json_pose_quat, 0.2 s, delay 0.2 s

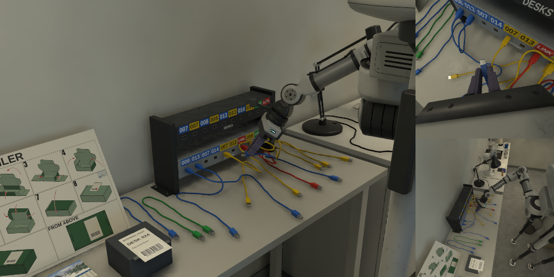R 725 -94 879, 39 42 -82, 74 -67 1, 13. Camera -183 848 1457, 71 -60 -38, -65 -76 -3
{"arm": {"position": [0.725, -0.094, 0.879], "rotation": [0.116, -0.872, -0.389, -0.274], "gripper": 0.013}}

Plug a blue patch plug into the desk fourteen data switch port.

{"arm": {"position": [0.731, -0.077, 0.874], "rotation": [0.081, -0.909, -0.292, -0.287], "gripper": 0.000}}
